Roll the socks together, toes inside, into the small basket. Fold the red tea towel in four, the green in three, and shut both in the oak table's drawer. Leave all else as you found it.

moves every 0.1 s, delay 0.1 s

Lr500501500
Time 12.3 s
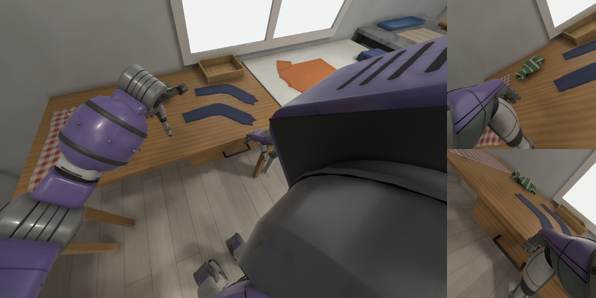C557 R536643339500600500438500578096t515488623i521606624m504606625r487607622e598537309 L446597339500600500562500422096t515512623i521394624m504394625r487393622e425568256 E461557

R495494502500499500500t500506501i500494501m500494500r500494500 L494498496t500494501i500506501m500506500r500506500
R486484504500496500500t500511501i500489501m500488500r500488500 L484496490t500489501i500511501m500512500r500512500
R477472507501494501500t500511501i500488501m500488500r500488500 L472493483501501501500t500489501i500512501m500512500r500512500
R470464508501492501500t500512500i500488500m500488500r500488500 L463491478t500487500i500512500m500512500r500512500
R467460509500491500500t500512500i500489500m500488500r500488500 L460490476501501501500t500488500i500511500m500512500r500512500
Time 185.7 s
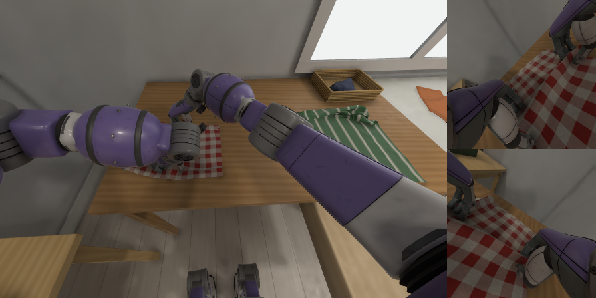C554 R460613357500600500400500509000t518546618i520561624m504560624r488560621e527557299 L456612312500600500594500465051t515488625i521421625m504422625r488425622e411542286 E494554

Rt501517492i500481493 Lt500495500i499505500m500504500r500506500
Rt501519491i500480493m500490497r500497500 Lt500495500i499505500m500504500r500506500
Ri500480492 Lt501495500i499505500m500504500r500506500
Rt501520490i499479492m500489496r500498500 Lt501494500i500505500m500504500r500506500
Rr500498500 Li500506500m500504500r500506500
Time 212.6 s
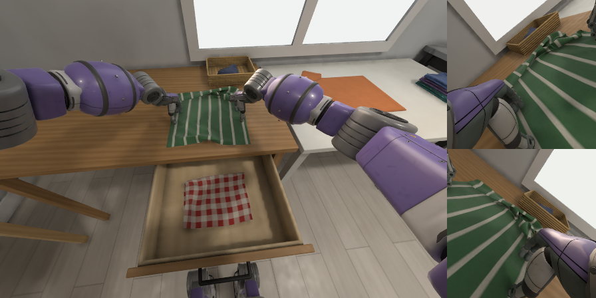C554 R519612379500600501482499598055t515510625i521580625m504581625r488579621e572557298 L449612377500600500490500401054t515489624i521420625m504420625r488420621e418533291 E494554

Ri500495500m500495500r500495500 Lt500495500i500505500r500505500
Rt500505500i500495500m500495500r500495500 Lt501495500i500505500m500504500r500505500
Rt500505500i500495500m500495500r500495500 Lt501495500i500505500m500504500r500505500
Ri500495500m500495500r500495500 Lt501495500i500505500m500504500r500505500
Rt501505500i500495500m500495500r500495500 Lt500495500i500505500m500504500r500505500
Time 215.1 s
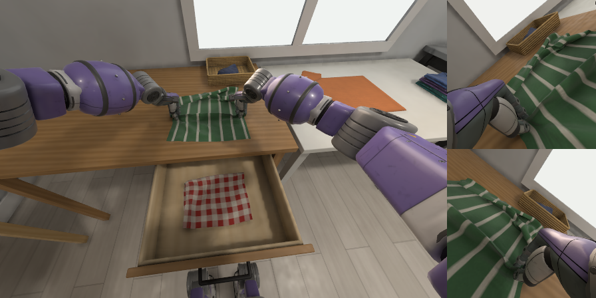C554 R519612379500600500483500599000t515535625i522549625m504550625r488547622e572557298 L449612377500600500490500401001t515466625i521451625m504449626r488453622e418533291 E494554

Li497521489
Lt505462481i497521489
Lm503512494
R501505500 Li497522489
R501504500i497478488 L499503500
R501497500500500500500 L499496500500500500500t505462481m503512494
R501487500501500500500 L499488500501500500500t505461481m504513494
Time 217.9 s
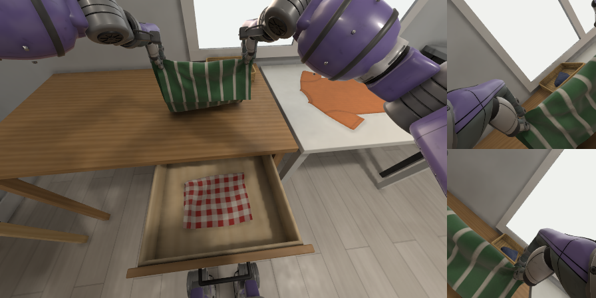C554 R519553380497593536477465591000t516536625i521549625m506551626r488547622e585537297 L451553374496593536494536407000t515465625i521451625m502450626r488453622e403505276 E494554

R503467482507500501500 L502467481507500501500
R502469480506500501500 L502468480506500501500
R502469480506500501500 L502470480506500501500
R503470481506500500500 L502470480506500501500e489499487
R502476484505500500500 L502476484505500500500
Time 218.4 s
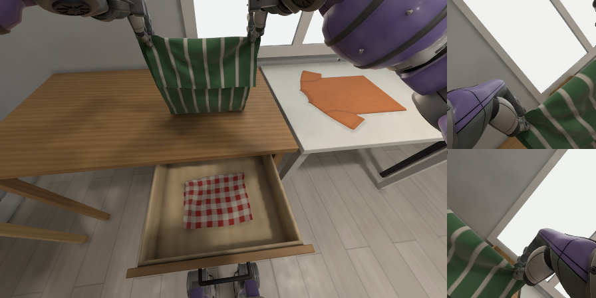C554 R521535371495588547478453585000t516536625i522549625m506550626r488547622e591533294 L452535364495588548494548412000t516465625i521451625m501450626r488453622e397499268 E494554

R501482489504500501500 L501483489504500500500
R500491495 L500491495
hold
R500500500 L500500500
hold
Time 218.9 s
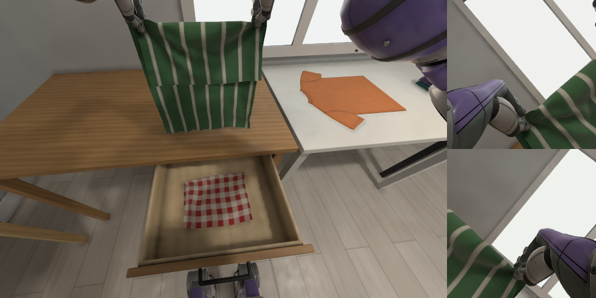C554 R521527366495585553478448582000t516537625i522549625m506550626r488547622e593531293 L453527359495585553494553415000t516465625i521451625m501450626r488453622e394499265 E494554

hold
hold
hold
hold
hold
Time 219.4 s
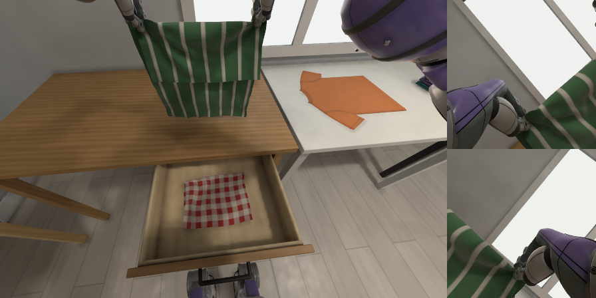C554 R521527366495585552478448582000t516536625i522549625m506550626r488547622e593531293 L453527359495585553494553415000t516465625i521451625m501450626r488453622e394499265 E494554

hold
hold
hold
hold
hold
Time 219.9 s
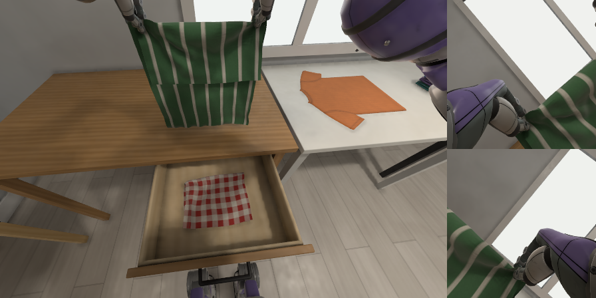C554 R521527366495585552478448582000t516537625i522549625m506550626r488547622e593531293 L453527359495585553494553415000t516465625i521451625m501450626r488453622e394499265 E494554

hold
hold
hold
hold
hold
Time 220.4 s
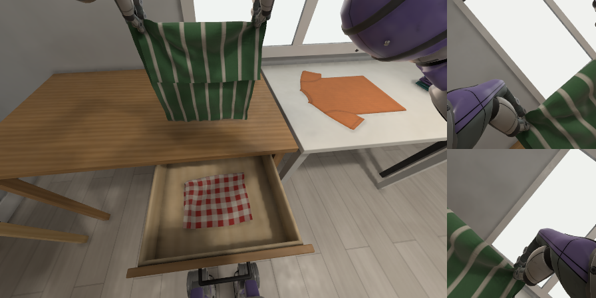C554 R521527366495585552478448582000t516537625i522549625m506550626r488547622e593531293 L453527359495585553494553415000t516465625i521451625m501450626r488453622e394499265 E494554

hold
hold
B499500500
B494500500
L500500500 B482500500
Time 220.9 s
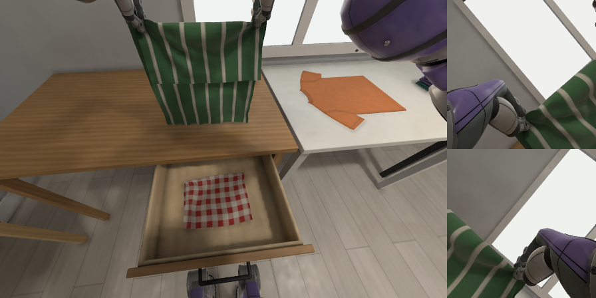C554 R521527366495585552478448582000t516537625i522549625m506550626r488547622e593531293 L453527359495585553494553415000t516465625i521451625m501450626r488453622e394499264 E494554

B467499500
B453498500
B445498500
B442499500
B443499500
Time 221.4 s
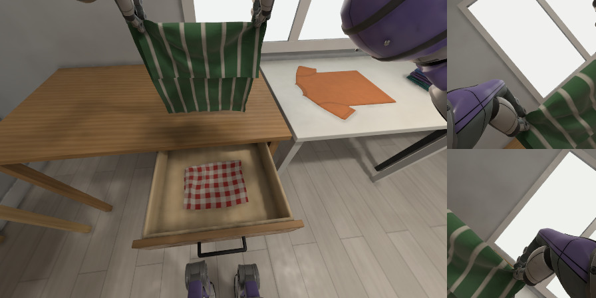C554 R521527366495585552478448582000t516537625i522549625m506550626r488547622e593531293 L453527359495585553494553415000t516465625i521451625m501450626r488453622e394499265 E494554

B448499500
B458499500
B470499500
B486499500
hold
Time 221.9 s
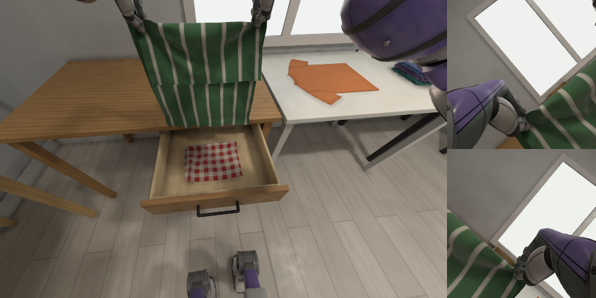C554 R521527366494585553478447582000t516537625i522549625m506550626r488547622e592531294 L453527359495584553494553416000t516465625i522451625m501450626r488453622e394499266 E494554

hold
hold
hold
hold
hold
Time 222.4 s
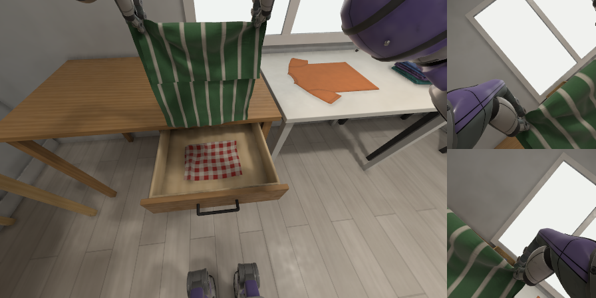C554 R521527366495585552478448582000t516537625i522549625m506550626r488547622e593531293 L453527359495585553494553415000t516465625i522451625m501450626r488453622e394499265 E494554

hold
hold
hold
R500509500499500500500 L500509500499500500500
R500519500497500500500 L499520501497500500500
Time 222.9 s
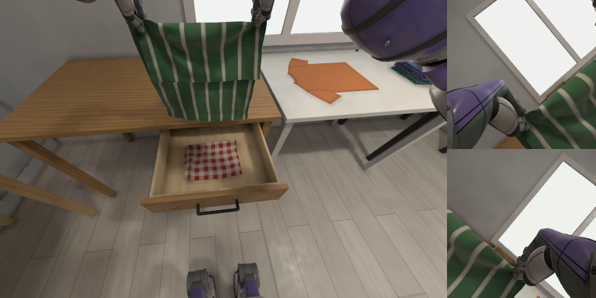C554 R521527366495585552478448582000t516537625i522549625m506550626r488547622e593531293 L453527359495585553494553415000t516465625i522451625m501450626r488453622e394499265 E494554

R500529501496500499500 L499529501496500499500
R500534500496500499500 L499533501495500499500
R500534500496500499500 L499533501495500500500e500509505
R501529501496500500500 L499529501496500500500e501507505
R501523501497501500500 L500523501e500508504
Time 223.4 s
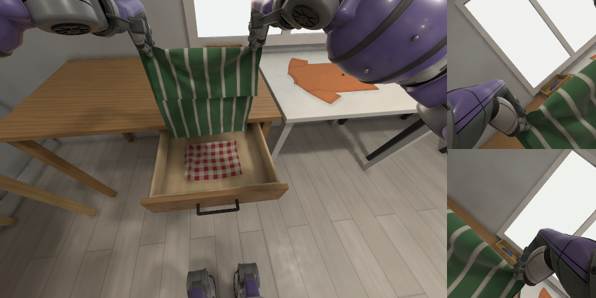C554 R521542366496588547477453586000t516536625i522549625m506550626r488547622e594537292 L452542359496588547494546412000t516465625i522451625m501450626r488453622e394504267 E494554

R500519501498501500500 L500520501498500499500e501507504
R499518501498500500500 L500518500498500500500
R500516501 L500516501498500500500
R500513500499500499500 L500513501
R500510500499500499500e501500499 L500509500499500500500
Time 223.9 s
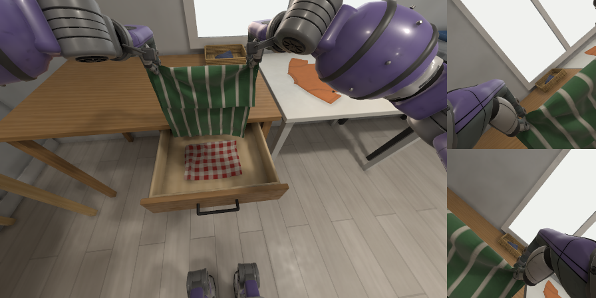C554 R521553366496590543478457588000t516536625i522549625m506550626r488547622e594541291 L452553359496590543494543410000t516465625i522451625m501450626r488453622e394508269 E494554

L500505500
hold
R500500500
hold
hold
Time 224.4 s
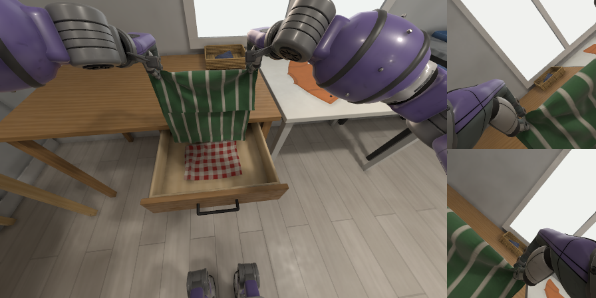C554 R521556366496591542478458588000t516536625i522549625m506550626r488547622e594541291 L452556360496591542494542409000t516465625i522451625m501450626r488453622e394509270 E494554

hold
hold
R501502497 L500502496
R501505493499500500500 L500504492499500500500
R501507489498500500500 L501507489
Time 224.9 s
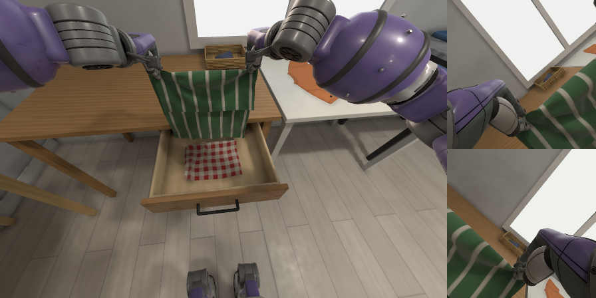C554 R521556366496591542478458588000t516536625i522549625m506550626r488547622e594542290 L452556359496591542494542409000t516465625i522451625m501450626r488453622e394510270 E494554

R502509486498500500500 L501509486498499499500
R503512482497500500500 L501512482497499499500
R502514478496500500500 L502513478497500500500
R502516476496500500500 L503515477496500500500e496501495
R503517476496500499500 L502517476495500500500e496502495
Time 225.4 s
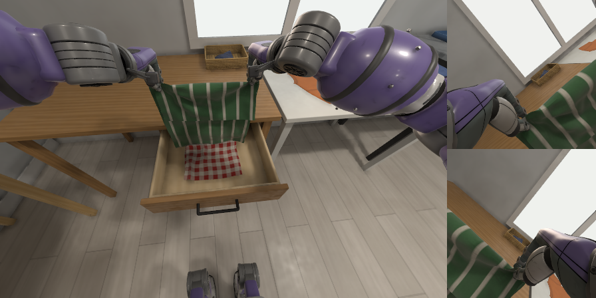C554 R522562357496592538478462590000t516537625i522549625m506550626r488547622e597544287 L453561350496592539495538408000t516465625i522451625m501450626r488453622e391512267 E494554

R503519477495500499500 L503519476495500499500e495505495
R502521477494500499500 L503521476495500499500e497506497
R502525476494500500500 L502525477494500500500
R503527476494500500500 L502528476493500500500
R503530476494500499500 L503530476493500499500
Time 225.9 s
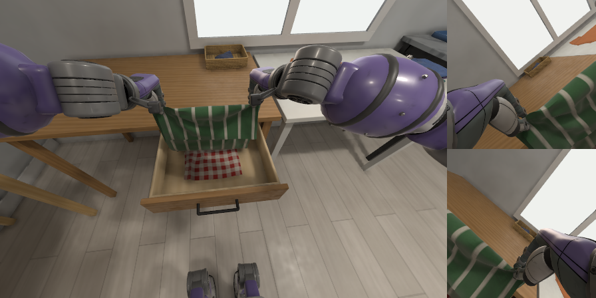C554 R523573344497595530478470593000t516537625i522549625m506550626r488547622e601547283 L454573337497595530496530405000t516464625i522451625m501450626r488453622e389515265 E494554

R502530477494500499500e506506492 L503530476494500499500
R502530477493500499500 L502530477494500499500
R502530477493500499500 L502530477493500499500e500510501
R502530478493499499500 L503530478493500500500e501510503
R503528480493499499500 L503529480494500500500e500510503
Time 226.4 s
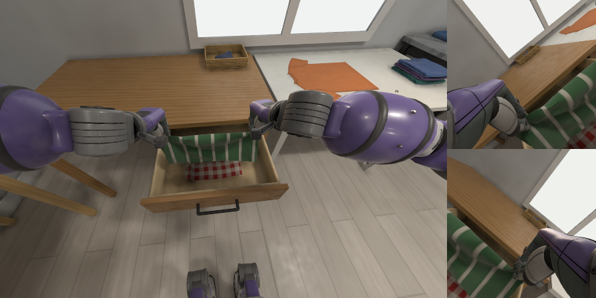C554 R524589330498598518477482596000t516537625i522549625m506550626r488547622e604551278 L456589324499598518496518402000t516464625i522451625m502450626r488453622e388521265 E494554

R502526483494500499500 L502526483494500499500
R501525485494500500500 L501524485493501499500
R501523485493500500500 L501523486493500499500
R502523486493500499500 L501524486493500499500
R501519489494500499500 L502519489494500500500
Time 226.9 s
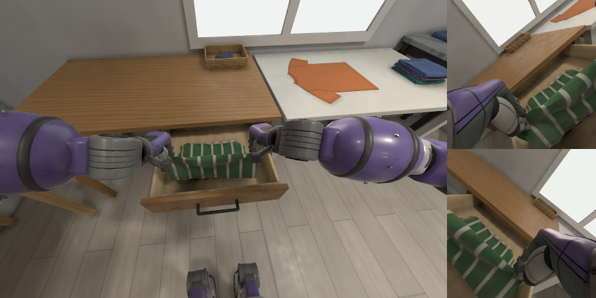C554 R525603321499600506477494597000t516537625i522549625m506550626r488547622e605556274 L457603314500600506496506400000t516464625i522450625m502450626r488453622e388527266 E494554

R501514493496500499500 L501513493496500500500
R501507496 L500507496
R500502499499500500500
hold
L500500500
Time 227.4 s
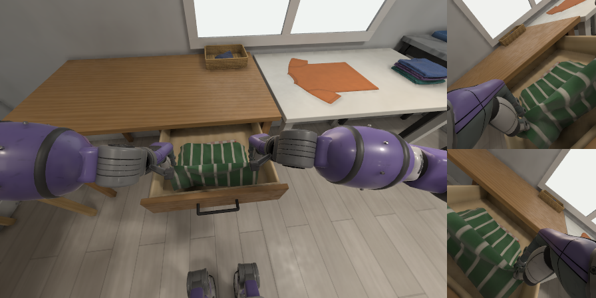C554 R526610317500600500477500597000t516537625i522549625m505550626r488547622e605558273 L457610310500600500496500400000t516464625i522450626m502451626r488453622e389530267 E494554

Le502497502
hold
hold
hold
hold
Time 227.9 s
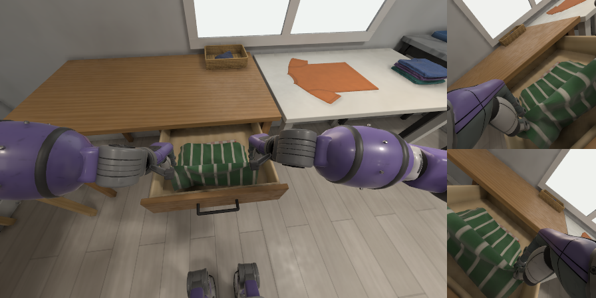C554 R526610317500600500477500597000t516537625i522549625m505550626r488547622e605558273 L457610310500600500496500400000t516464625i522450625m502451626r488453622e389530267 E494554

hold
hold
hold
hold
hold
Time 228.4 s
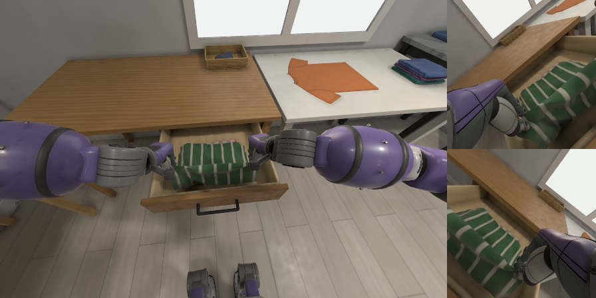C554 R526610317500600500477500597000t516537625i522549625m505550626r488547622e605558273 L457610310500600500496500400000t516464625i522450625m502451626r488453622e389530267 E494554

hold
hold
hold
hold
R499502506 L500502506
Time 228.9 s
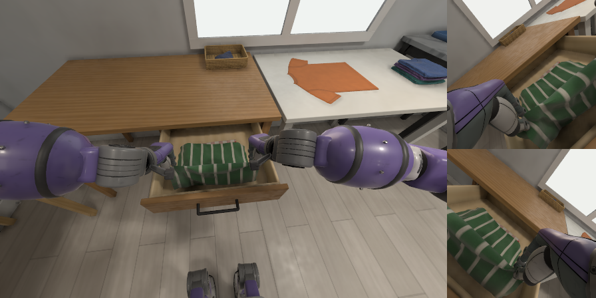C554 R526610317500600500477500597000t516537625i522549625m506550626r488547622e605558273 L457610310500600500496500400000t516464625i522450625m502451626r488453622e389530267 E494554

R498504513 L499505513
R498507520 L498507520
R497508524 L497509524
R497510525e491501510 L497510525
R497512524 L497512524499500500500e509501511
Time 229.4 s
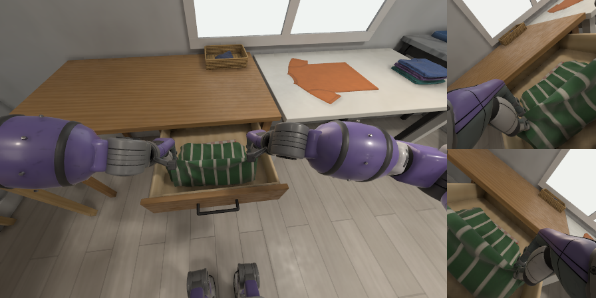C554 R525613324500600499477501597000t516537625i522550625m505550626r488547622e602559275 L456613318500600500496500400000t516464625i522450626m502451626r488453622e391531270 E494554

R497515525 L497515525e510501512
R497517527 L497517527
R497518527499500500500 L497519527499500499500
R497520527 L497520527
R497520527 L497520526499500500500
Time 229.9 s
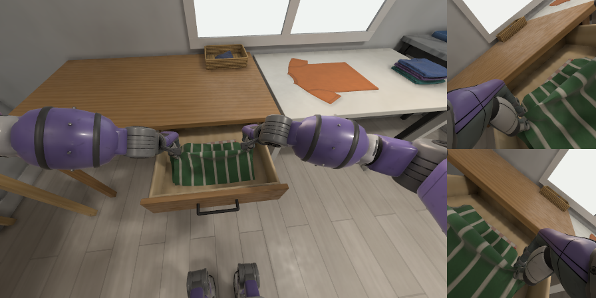C554 R523621339500600498477502597000t516537625i522550625m505550626r488547622e596562281 L455621332500600498496498400000t516464625i522450626m502451626r488453622e397533276 E494554

R497520525500500500500 L497520526e516509513
R497520524 L497520525e517510513
R497518523 L497519522501500500500e515511510
R498515517502500500500 L498515516503500500500
R499511511504500500500 L499511511504500500500
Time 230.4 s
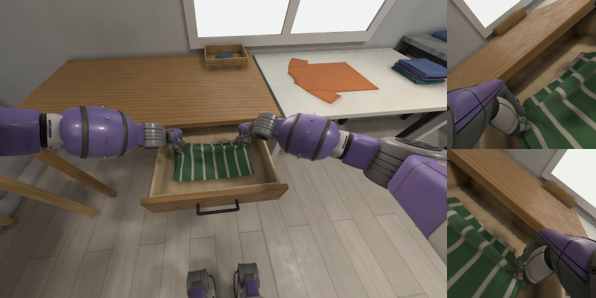C554 R522632352500600497476503597000t516537625i522550625m505550626r488547622e587566285 L453632345500600497495497400000t516464625i522450626m502451626r488453622e406539282 E494554

R499508506504500500500 L499508506504500500500
R499505504504501501500 L500505504504500500500
L499503503
R500502500501500500500
hold
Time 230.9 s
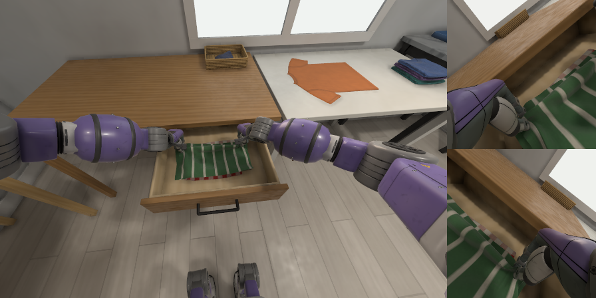C554 R521636356499600503477497597000t516537625i522550625m505550626r488547622e585568285 L453636349500600503495503400000t516464625i522450626m502451626r488453622e407544282 E494554

R500500500
hold
hold
hold
R500499501
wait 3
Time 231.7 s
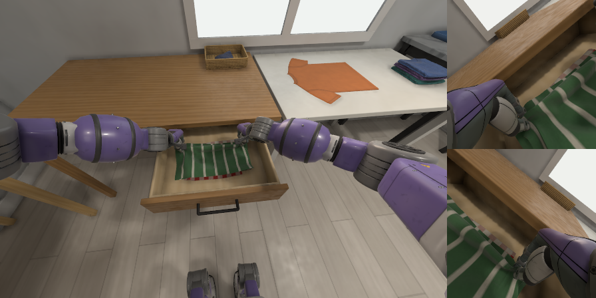C554 R521636356500600504477496597000t516537625i522550625m505550626r488547622e584568285 L453636350500600503495503400000t516464625i522450626m502451626r488453622e407544282 E494554

Rt503532484i497481490m499490494r499502500 Lt503466483i497520490m503509494r499497500
Rt501513494i499498498m499504498r499508500 L500499500501500501500t501485494i499503498m502497498r499490501
R501501500501500500500t499490499i499517500m499522501r499526502 Lt499509499i500483500m502480499r499478501
Rt499481501i499522500m500524500r500527501 L500499500t499518500i499477500m501480500r499478500
R501500500501500500500t499477502i499521500m501521500r501518500 L500499501501500500500t499521500i499478499m501483499r501485500
R500499501501500500500t500486501i500514500m501509499r501507498 L500499501502500500500t499513500m501489500r501491499
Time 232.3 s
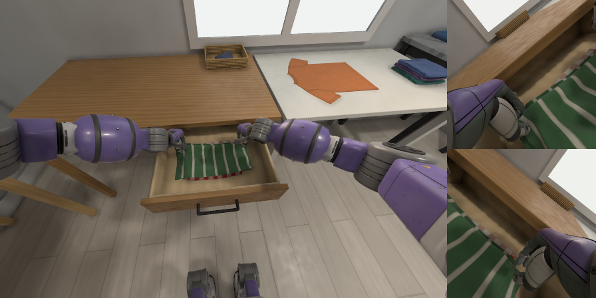C554 R522636356500600505477495597026t515527624i521566626m503570626r487572623e585569285 L453636350500600504495504400025t515473624i521433626m504433625r486432622e407544282 E494554

R500500502503500500500t500496500i500505500m501503500 L499499502503500501500t500504500i500496500m500494500r501495499
R499499504505500501500 L499499504505500501500
R499499505506500501500i500499500m500499500 L499499506506500500500
R500499506506500501500 L500499506506500500500t500499500
R499499506506500501500 L499499506505500501500
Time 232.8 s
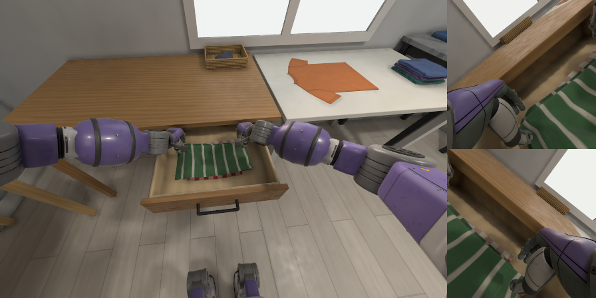C554 R521635359499599512477488597041t515519625i521575626m504575625r487575621e585570284 L452635352499599512495512401041t515481624i521426626m504426625r487425621e406546281 E494554

R499496505505500500500 L499497504505500501500
R500487500505500500500e506496499 L500487501505500500500
R501476496504500501500 L500476496504500500500
R503467491503500501500 L499466492e486479494
R506466485502500500500 L496465487e484476492
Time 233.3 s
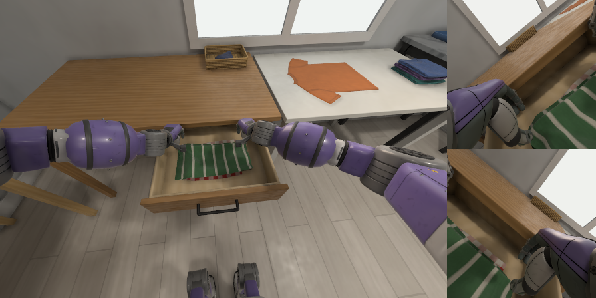C554 R521628359498598521477479595040t515519625i521574626m504574625r487575621e587569283 L452628353498598520495520402040t515481624i521426626m504426625r487425621e403546279 E494554

R514468479505499501500 L484464482e476473483
R521473473508498503500 L472466478499501499500
R526478469511497504500 L465469476498502499500
R529481469512497505500 L460473476498502499500
R532484468513497505500 L458473476498501499500
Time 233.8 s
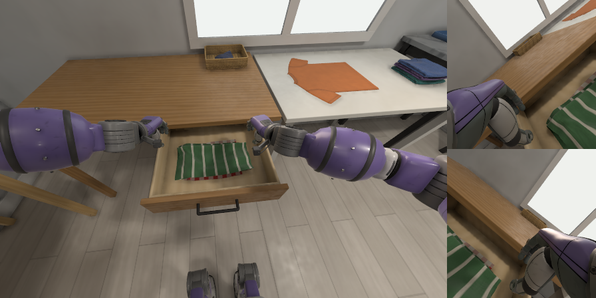C554 R531612346493594535476465590040t515519625i521574626m504574625r487575621e603563272 L439609342499598519494519402040t515481624i521426626m504425625r487425621e389533267 E494554

R530485469512497505500 L460474477498501499500
R525487474510497504500 L467479481
R517491482507498503500 L477485487499501499500
R509496492 L488493494
L496498499
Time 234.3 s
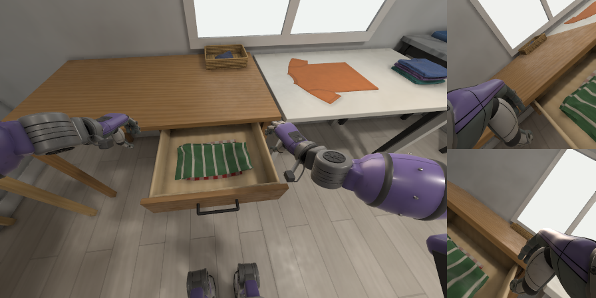C554 R543605333484585550475447581040t515519625i521574626m504574625r487575621e618553253 L422598332501598518492518402040t515481624i521426626m504425625r487425621e377527245 E494554

R501501500500500500500
R500501500
hold
R498500499t500503500i500497500m500497500r500498500
R490502491502500500500t500506500i500494500m500495500r500495500e498504502
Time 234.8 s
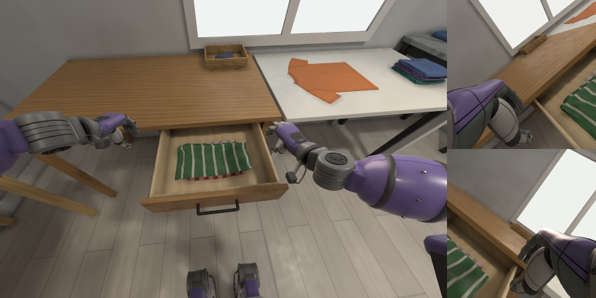C554 R543605333484585550475447581040t515519625i521574626m504574625r487575621e618553252 L422598332501598517492517402040t515481624i521426626m504425625r487425621e377526244 E494554

R480505481503500501500
R469507472504500501500t500505500i500494500m500495500r500495500
R462510465505500501500t500505500i500494500m500495500r500495500
R459510463506500502500t500505500i500494500m500495500
R459510462506500502500t500505500i500494500m500495500r500495500e476541495
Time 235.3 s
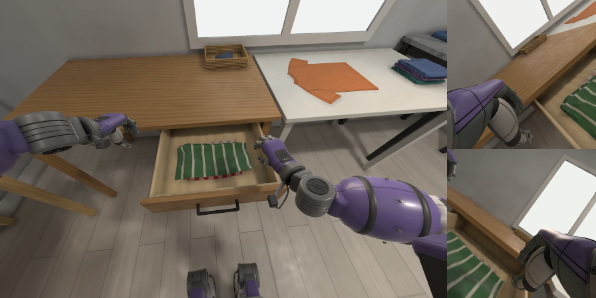C554 R529608320483581556476441577024t515527625i521565626m504566625r487568621e614562252 L422598332501598517492517402040t515481624i521426626m504425625r487425621e377526244 E494554

R460509461506500502500t500505500i500494500m499495500r500495500e474540493
R462509460505500502500t500505500i500494500m499495500
R466510457504500501500t500505500i500494500m500495500r500495500
R469510453504501501500t500505500i500494500m500495500r500495500
R474510451504501501500t500505500i500493500m500495500e475527474
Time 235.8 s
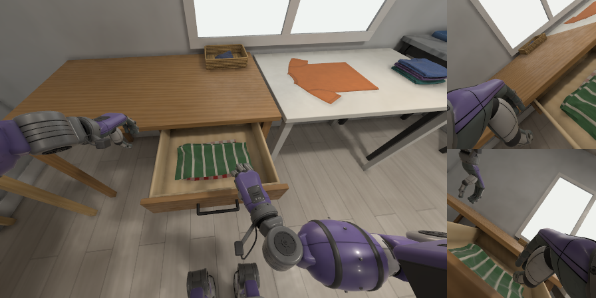C554 R508613298481574564478433571009t515534625i521556626m504559625r487561621e600584246 L422598332501599517492517402040t515481624i521426626m504425625r487425621e377526244 E494554

R478510450503501501500t500505500m500495500r500495500e478521474
R480514450503501501500t500505500m500495500r500495500e477519472
R482521455502502501500t500506500m500495500r500495500e477517472
R486535468500502500500t500510497i500494498m500497499r500495500e478514480
R490545483499502500500t502520492i499488495m501495497e481510489
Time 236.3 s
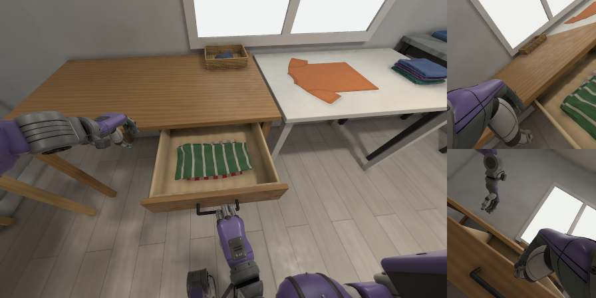C554 R497621273482570569482429568000t515540625i521552626m504552626r487553622e587596231 L422598332501598517492517402040t515481624i521426626m504425625r487425621e377526244 E494554

R494544497498502500500t502516494i499490496e484508497
R496537507t502512495i499491496m500497499
R497520516t501505498i499495498m500499500
R497506524499501499500t500501499i500497499m500500501
R496501534
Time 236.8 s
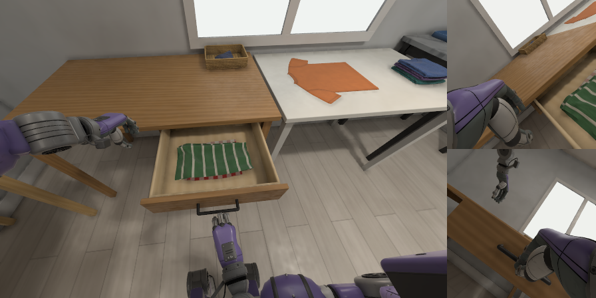C554 R494639276484571568483430569000t514543624i521552626m504550625r487551622e579600230 L422598332501598517492517402040t515481624i521426626m504425625r487425621e377526244 E494554

R496500545
R495501554e496499530
R495501555e494498531
R495501554e493497529
R495501553
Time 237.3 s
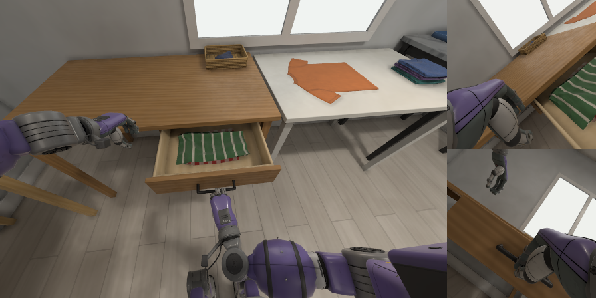C554 R492639298485572568483430570000t515540624i521550626m505546623r488548620e576600241 L422598332501598517492517402040t515481624i521426626m504425625r487425621e377526244 E494554

R495501554t500504498m499505502
R495501554
R495501553e489495528
R496501554e488494530
R496501554e487493528
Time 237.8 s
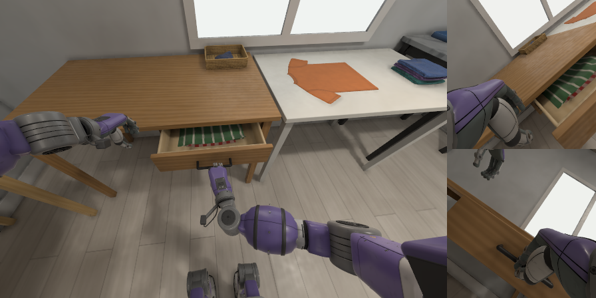C554 R489639324485572568483430570000t515540624i521550625m504546622r488548620e571599254 L422598332501598517492517402040t515481624i521426626m504425625r487425621e377526244 E494554

R496501553e485493526
R497501549e485492524
R497501545
R498501536
R499501526
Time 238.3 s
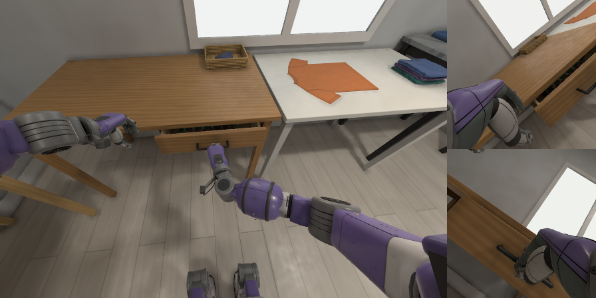C554 R487639348485572568483430570000t515540624i521550625m504546622r488548620e563596266 L422598332501598517492517402040t515481624i521426626m504425625r487425621e377526244 E494554

R500501517
R501501513
R501501509
hold
hold
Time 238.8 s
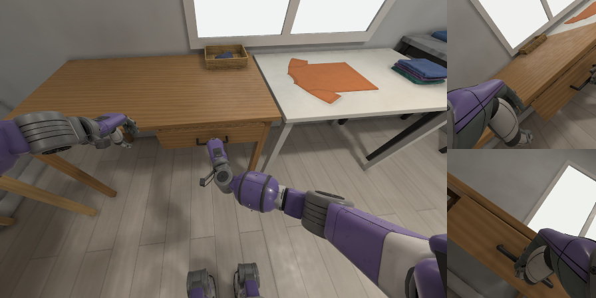C554 R486639353485572568483430570000t515540624i521550626m504546622r488548620e560594269 L422598332501598517492517402040t515481624i521426626m504425625r487425621e377526244 E494554

hold
R502501505
R502501507
R502501508
R501501508
R501501508
R502501508
